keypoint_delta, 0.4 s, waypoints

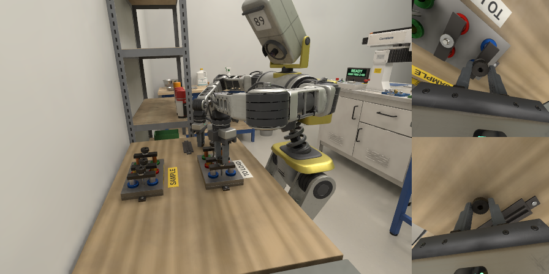R -43 421 1094, 0 100 0, -35 0 -94, 33. L 44 342 728, 0 100 0, 54 0 -84, 32. Base. Camera 440, -1 33 94, 100 4 0

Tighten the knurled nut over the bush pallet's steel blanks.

R500500500497500491504500509 L501500500465500525535500475 B500500500
